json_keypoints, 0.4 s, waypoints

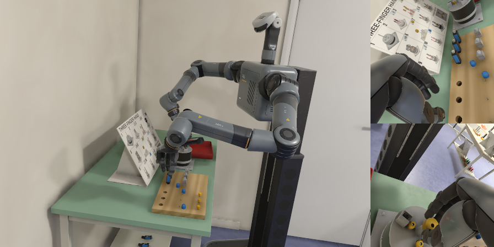R 388 -153 145, 0 1 -100, -74 68 0, 17, tips 16 30 123, 25 62 124, 6 64 125, -14 43 56. L 526 278 172, 0 0 -100, -26 97 0, 24, tips 17 -27 124, 25 -67 125, 6 -67 125, -13 -40 67. Base. Camera 692 1313 679, -20 -94 -29, -98 18 8
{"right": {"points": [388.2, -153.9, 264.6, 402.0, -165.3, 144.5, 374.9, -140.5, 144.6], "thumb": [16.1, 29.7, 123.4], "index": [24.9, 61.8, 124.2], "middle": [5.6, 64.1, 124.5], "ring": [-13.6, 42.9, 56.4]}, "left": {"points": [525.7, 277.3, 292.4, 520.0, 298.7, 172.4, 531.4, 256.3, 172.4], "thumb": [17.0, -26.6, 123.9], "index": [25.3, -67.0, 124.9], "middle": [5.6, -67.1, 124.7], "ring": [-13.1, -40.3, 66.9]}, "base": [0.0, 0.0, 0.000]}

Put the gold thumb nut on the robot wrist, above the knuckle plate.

{"right": {"points": [389.2, -153.7, 264.3, 400.8, -163.2, 144.2, 378.0, -142.3, 144.3], "thumb": [17.0, 31.2, 122.9], "index": [24.9, 61.8, 123.8], "middle": [5.6, 63.1, 124.0], "ring": [-13.4, 42.6, 56.7]}, "left": {"points": [526.4, 277.6, 292.1, 520.6, 299.3, 172.2, 532.1, 256.4, 172.1], "thumb": [16.9, -26.7, 123.9], "index": [25.0, -67.0, 124.9], "middle": [5.6, -67.5, 124.7], "ring": [-13.2, -40.2, 66.3]}}
